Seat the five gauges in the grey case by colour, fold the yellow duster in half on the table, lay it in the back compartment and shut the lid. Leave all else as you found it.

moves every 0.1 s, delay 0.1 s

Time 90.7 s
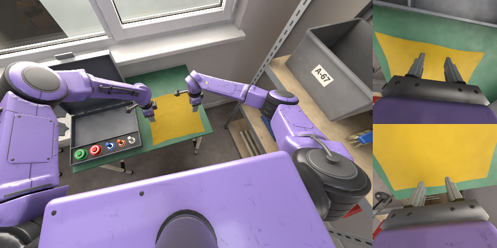C566 R509681354500600499474501596050e577605309 L450681338500600500474500597050e418562294 E489566

hold
R500506501 L501507499
R501514502 L502514498
R502521502 L502521498
R502523501 L502523499e503520502
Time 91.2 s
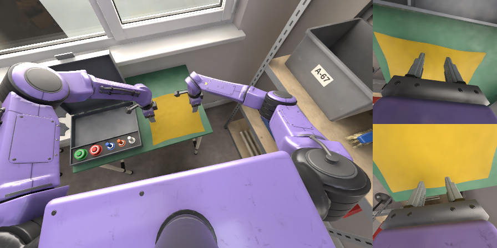C566 R509683355500600500474500596050e575606309 L450683338500600500474500597050e419565295 E489566

R501521500 L501522499
R500518500 L501518499
R500512500 L500511499
L500505500
hold
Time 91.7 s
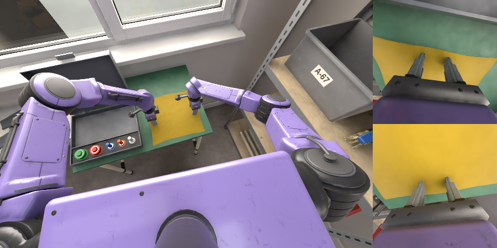C566 R509691355500600500474500596050e573608309 L451691338500600500474500596050e419571296 E489566

R500505499499500500490 L500504500499500500490
hold
R500505500
hold
R500505500500500500490 L500504501500500499490
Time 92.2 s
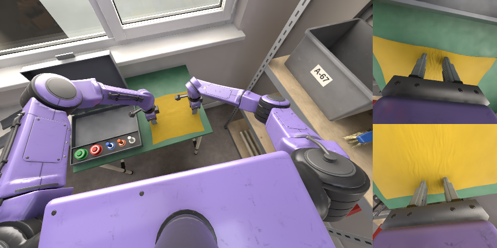C566 R509691356500600500474500596041e573608309 L451691339500600500474500596041e419571296 E489566

hold
R501505500500500500490 L500504501500500500490
R500505500500500500490 L500504500500500500490
R501505501500500500490 L500504500500500500490
R501505501500500500490 L500504500500500500490
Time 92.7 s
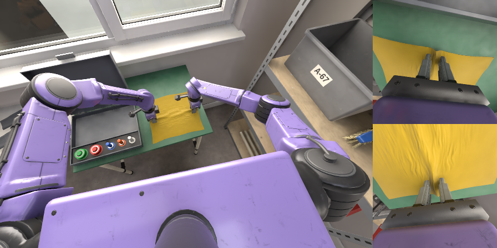C566 R509691355500600500474500596016e573608309 L451691339500600501474499596014e420571296 E489566

R501505501500500500492 L500504499499500500493
R501505501500500500492 L500504499499500500493
L500504499
hold
R501504501
R501501501 L500501499
R500498501 L500498499
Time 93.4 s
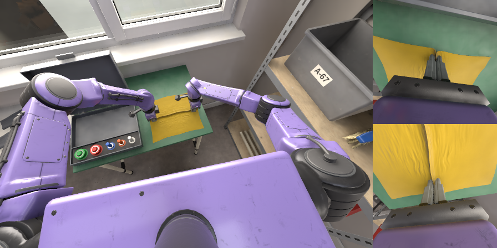C566 R509691355500600500474500597006e573608309 L451691339500600501473499596005e420571296 E489566

R500497501500500500495 L500497499499500500495
hold
hold
hold
hold
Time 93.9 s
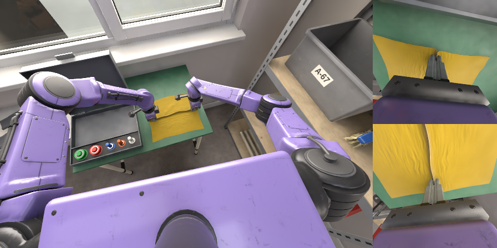C566 R509690355500600500474500597002e574608308 L451690338500600500473500596002e419570295 E489566

hold
hold
hold
R499492505 L498491505501500498500
R497482510e497495504 L497481511501500497500
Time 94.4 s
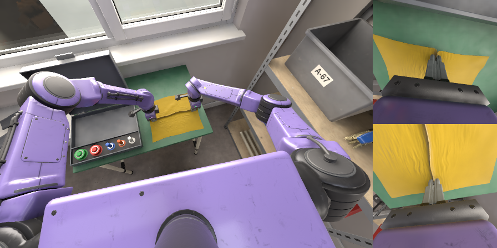C566 R509690355500600500474500597002e574608308 L451690338500600500473500596002e419569295 E489566

R495468518 L494468520502500495500
R493459522 L493459524501501494500
R493452524 L493451526502500493500
R493448521 L495447523502500492500
R495445516 L496444517502500492500e476478488
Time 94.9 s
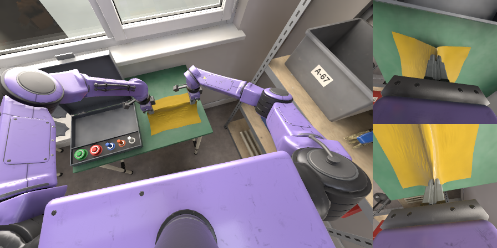C566 R507675363500600500474500597002e572600313 L449674347508600502473500596002e411562292 E489566

R496443510 L498443511502500493500e475477485
R498443506 L498442506502500493500e477475484
R499445503 L499445503502500494500e481475484
R500455501499500500500 L500454502501500494500
R500468500 L500468501
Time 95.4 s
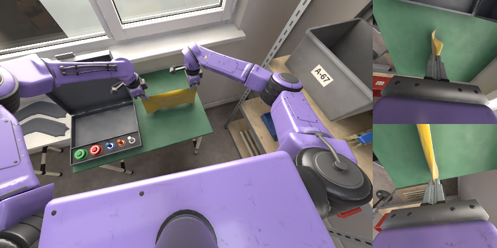C566 R506650367500600501474499596002e574589317 L448650351518598506473499596002e402551285 E489566

R500492500500500500500 L500492501501500498500
R500515500502500500500 L500515499502500500500
R502535494505500501500e508522491 L502535494504500501500
R504543488508500502500e516529486 L504543487507500503500
R507544477510500503500 L507545477510500506500
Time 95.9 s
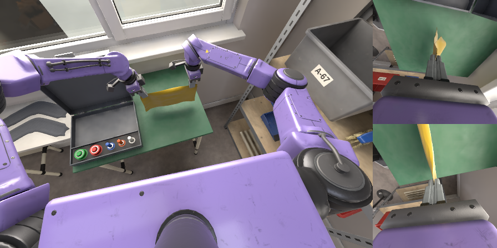C567 R506654365499600504474496596002e576593315 L448654349520598509473496596002e402552285 E489566

R508541470512500504500 L509541470512499508500
R508533470511500504500 L510533470511499507500e538479511
R507526474510500503500 L508526474509499506500e547479512
R506522479508500503500 L506521479507499505500
R505521481507500502500 L504520481506500504500e562485510
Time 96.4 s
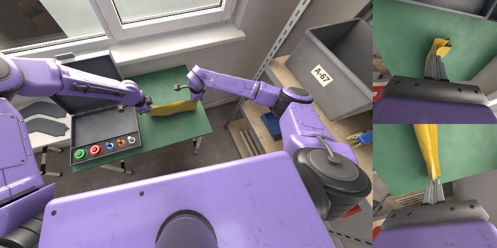C566 R509667355495598519474481595002e586601307 L451667339511597523473480594002e417544290 E489566

R505520482506500502500 L503520481505500504500e538497507
R505518482506500502500 L505519481505500504500e500514505
R505517482507500502500 L505518482506499504500e473523503
R504518482507500502500 L505518483507499504500e468529503
R506523477509500502500 L505522479509499505500e471536503
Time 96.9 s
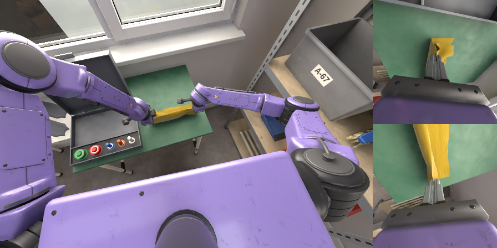C566 R511676346492595530475469592002e593605301 L453676330504595532475470592002e421548292 E489566

R508528471510500502500 L508527472510499506500e482542505
R510527466510500503500 L511526468510499506500e490542505
R509521466509500503500 L511520467509499504500
R509515469507500502500 L509514469507499503500
R507511473505500501515 L507510473505499503515
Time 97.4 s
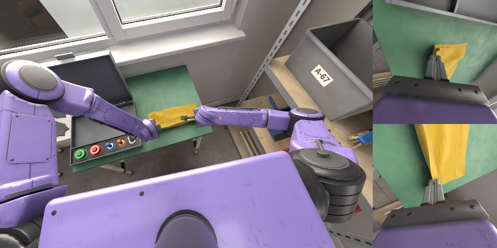C566 R514686334489590541476457587002e599610293 L456685319497590543476457587002e416564294 E489566

R505506482 L505506482
R502502491501500500517 L503502491501500501524
R501499498
R500497500 L499497500
R500489501 L499489501
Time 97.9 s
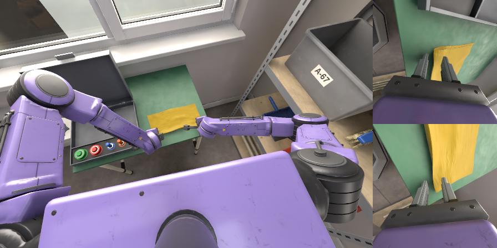C566 R516688328488589544477454586034e600610291 L458687313495589546477454586034e417567294 E489566

R499481502498500500500e503494502 L498481501498500500500
R500481501493500498500 L499481500492500499500
R500487499486500496500 L499487499485499499500
R500493498481500494500 L499494498479499498500
R499496498478500494508 L499497498477499497508
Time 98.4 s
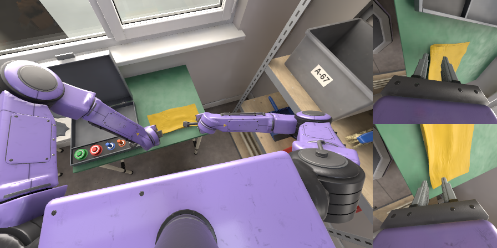C566 R516682329491593535476463590034e600607295 L457681313495593536476464590034e418557294 E489566

R500496498478500494500 L499497498477499497500
R500496498478500494500 L500496498478499497500
R500496498482500495500 L501495499482499497500
R499496498486500496500e488500509 L502496499486500497500e491502499
R499497499491500498500 L500498499491500498500e487505499
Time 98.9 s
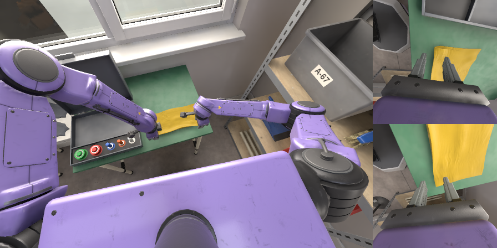C566 R516680328499600506474494596042e594605301 L457680312499600506474494596042e424550293 E489566

hold
hold
hold
hold
R500508503502499500500 L500508502502499500500
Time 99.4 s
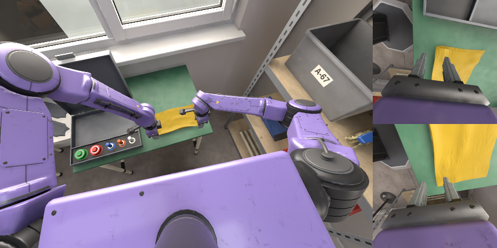C566 R516680328500600500474500596042e593605301 L457680312500600500474500596042e422551293 E489566

R499515506504498501500 L499515504504498501500
R499522507504498501500 L500522505504498501500
R500524506504498501500 L501523504503498501500
R501523503 L501522502
R500520501 L499519501
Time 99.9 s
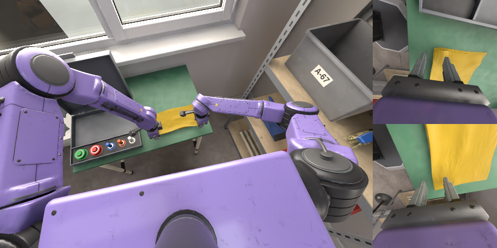C566 R516688330499600504471496596042e591608300 L457688313499600504471496596042e429556295 E489566

R498512504502500501500 L498513503502500500500
R498506506503500501486 L498506507503500501486
R497502509504500501500 L498502509504500501500
R496502512504500501472 L497502512504500501471
R496502513504500501500 L496502515504500501500
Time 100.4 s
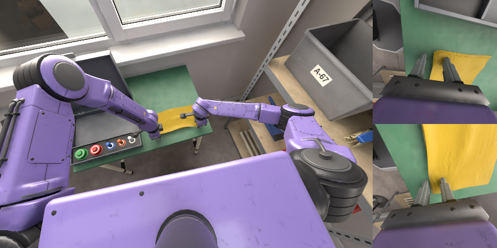C566 R515691332498600508471492595016e590609301 L457691315498600507471493595044e431558297 E489566

R496502513504500502492 L496503515504500501460e503500500
R497502509503500501492 L497502511503500501475
R499502506
R500500504500500500495 L498500504
R500498503500500500500 L498498504
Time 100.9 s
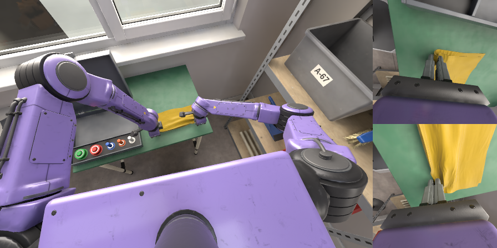C566 R514690335496599512471488595002e590609301 L456690318497599511471489595010e432557297 E489566

hold
L499498501
R501500500
hold
hold
